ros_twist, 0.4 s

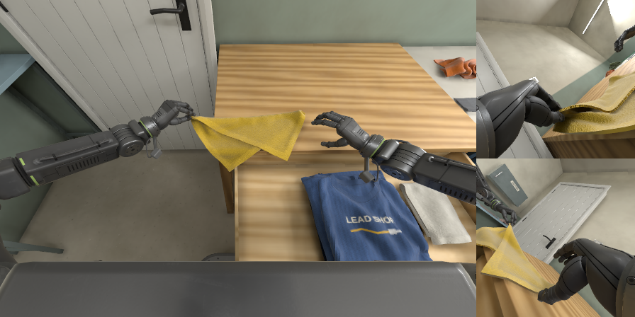R 478 -244 218, 52 52 -67, 47 48 74, 63, tips 12 1 104, 18 77 106, 3 77 105, -10 78 102, -24 79 90. L 557 148 215, 54 -61 -58, -39 43 -81, 0, tips 12 -33 105, 17 -43 106, 4 -41 106, -11 -38 102, -23 -40 92. Base. Head 0 57. Camera 122 -1 636, 54 0 -84, 0 -100 0

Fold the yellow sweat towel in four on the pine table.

right_twist: {linear: {x: -0.082, y: 0.076, z: -0.085}, angular: {x: 0.13, y: -0.13, z: -0.23}}
right_gripper: {position: 0.063}
right_thumb: {thumb_x: 0.000, thumb_y: 0.000, thumb_z: 0.000}
right_index: {index_x: 0.000, index_y: 0.000, index_z: 0.000}
right_middle: {middle_x: 0.000, middle_y: 0.000, middle_z: 0.000}
right_ring: {ring_x: 0.000, ring_y: 0.000, ring_z: 0.000}
right_little: {little_x: 0.000, little_y: 0.000, little_z: 0.000}
left_twist: {linear: {x: 0.000, y: 0.000, z: 0.000}, angular: {x: 0.00, y: 0.00, z: 0.00}}
left_gripper: {position: 0.000}
left_thumb: {thumb_x: 0.000, thumb_y: 0.000, thumb_z: 0.000}
left_index: {index_x: 0.000, index_y: 0.000, index_z: 0.000}
left_middle: {middle_x: 0.000, middle_y: 0.000, middle_z: 0.000}
left_ring: {ring_x: 0.000, ring_y: 0.000, ring_z: 0.000}
left_little: {little_x: 0.000, little_y: 0.000, little_z: 0.000}
cmd_vel: {linear: {x: 0.000, y: 0.000}, angular: {z: 0.000}}
head: {pan: 0.00, tilt: 0.00}
